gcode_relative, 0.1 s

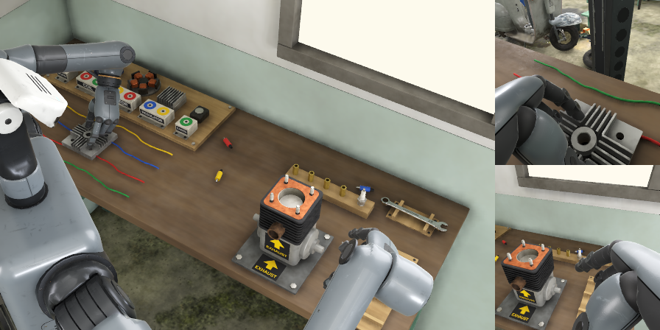R 514 -277 279, -27 49 -83, 88 48 0, 71, tips 16 -13 122, 29 105 124, 6 44 75, -13 40 66. L 280 524 28, -45 11 -89, 12 99 6, 32, tips 15 -12 124, 26 -78 125, 6 -44 65, -13 -41 58. Base. Camera 13 -780 1219, 35 60 -72, 87 -48 2

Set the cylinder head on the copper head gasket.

T1 G91 G1 X0.0 Y0.0 Z0.0 A0.0 B0.0 C0.0 S70.7
T2 G91 G1 X-0.1 Y0.0 Z5.1 A0.0 B0.0 C0.0 S16.7
T2 M100 (middle) 0.0 -1.0 -1.5
